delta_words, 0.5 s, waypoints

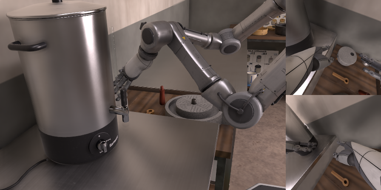R -7 376 1041, 14 54 -83, -98 20 -3, 58, tips 26 88 116, 36 155 104, 6 170 105, -25 160 101. L -32 348 903, 17 73 67, 86 -44 26, 58, tips 26 -88 116, 37 -155 105, 6 -170 105, -25 -160 101. Base. Camera 1366, -2 42 91, 100 5 0

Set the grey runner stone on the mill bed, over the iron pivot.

R left 70 up 10 away 15 tipnear 9 cw 26 tipright 17 close 1t500500500i500503496r500500500 L left 66 down 5 away 50 tipaway 12 ccw 13 tipright 8 open 1t500500500i500498496m500500500r500501501 B500500500
